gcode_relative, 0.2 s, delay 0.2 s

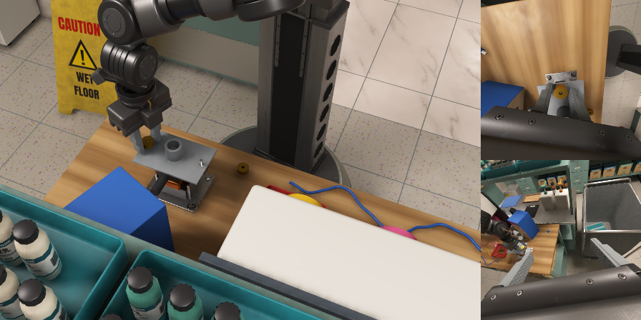R 443 -373 428, 74 34 -58, 42 -91 -1, 110. L 529 -4 121, 0 1 -100, -98 21 0, 32. Camera 1029 536 972, -51 -33 -79, -54 84 -1

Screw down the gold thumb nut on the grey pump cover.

T2 G91 G1 X0.7 Y0.2 Z0.3 A-0.5 B0.3 C24.8 S32.2
